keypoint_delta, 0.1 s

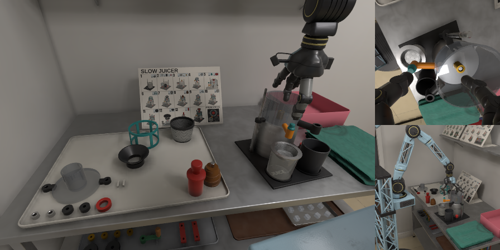R 349 250 572, 1 100 8, 17 -8 98, 93, tips 0 -59 176, 30 124 157, 0 57 178, -30 123 159. Camera 500, 1 51 86, 100 -1 0

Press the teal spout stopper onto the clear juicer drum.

R500515500499500496501500505t500500500i500499501m500500500r500502498
